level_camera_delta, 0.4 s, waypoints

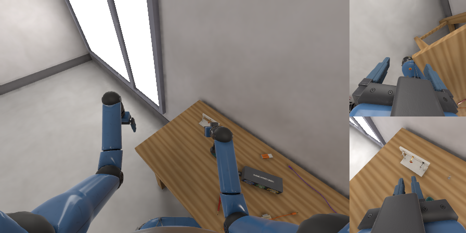R 198 711 488, -2 75 66, 100 0 3, 21. L -272 685 471, 0 100 0, 100 0 0, 94. Base. Camera 826, 0 77 63, 100 0 0

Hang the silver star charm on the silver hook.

R516511482480442494500 L500500500 B500500500
